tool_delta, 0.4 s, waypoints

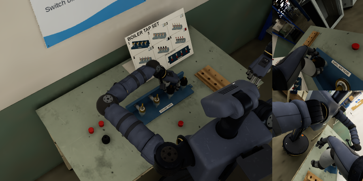R 553 1047 799, 0 100 0, -70 0 -71, 53, tips 15 13 124, 24 81 125, 6 81 125, -10 40 66, -22 39 60. L 187 1234 895, -1 100 0, -97 -1 -25, 35, tips 15 -21 124, 25 -71 126, 6 -71 125, -10 -40 59, -21 -40 53. Base. Camera 2139, 0 81 58, 100 0 0

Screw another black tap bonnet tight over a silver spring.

R500500500500500500501t500500500i501500500m500500500r500500500l500500500 L501500500501500599485t502475493i497515496m500514495r500499497l500499499 B500500500
